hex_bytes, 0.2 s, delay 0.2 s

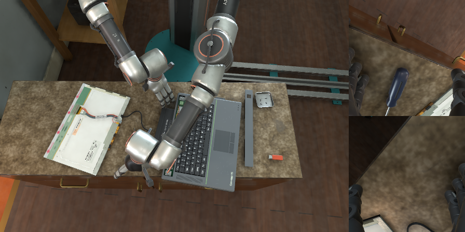R -86 894 467, -6 100 7, 74 10 -67, 126, tips 0 -76 145, 23 79 145, 0 74 146, -23 66 149. L -141 882 145, -20 97 -11, -90 -22 -37, 126, tips 0 76 145, 23 -79 144, 0 -74 147, -23 -66 149. Base. Camera 1568, -1 93 37, 100 1 0

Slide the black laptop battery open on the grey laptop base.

7797DE7FE7E87D56470008008008008008008008008008008008177F279A8148058187B19910008008008008008008008008008008007F67EA800800800
